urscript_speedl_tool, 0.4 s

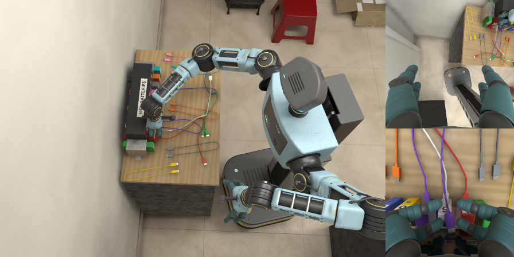R -182 1568 683, 0 100 0, 0 0 -100, 20, tips 19 -18 109, 19 18 109, -19 18 109, -19 -18 109. L 118 1282 282, -33 93 14, -1 -15 99, 112, tips 19 66 131, 19 -66 131, -19 -66 131, -19 66 131. Base. Camera 2435, -1 92 40, 100 1 0

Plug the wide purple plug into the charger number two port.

speedl(in_tool([0.000, 0.002, 0.004, 0.00, 0.00, 0.00]), a=5) # right
rq_move(218) # right
set_thumb([0.000, 0.004, 0.000]) # right
set_index([0.000, -0.003, 0.000]) # right
set_middle([0.000, -0.004, 0.000]) # right
set_ring([0.000, 0.005, -0.001]) # right
speedl(in_tool([0.000, 0.000, 0.000, 0.00, 0.00, 0.00]), a=5) # left
rq_move(0) # left
set_thumb([0.000, 0.000, 0.000]) # left
set_index([0.000, 0.000, 0.000]) # left
set_middle([0.000, 0.000, 0.000]) # left
set_ring([0.000, 0.000, 0.000]) # left
set_base([0.000, 0.000, 0.000])
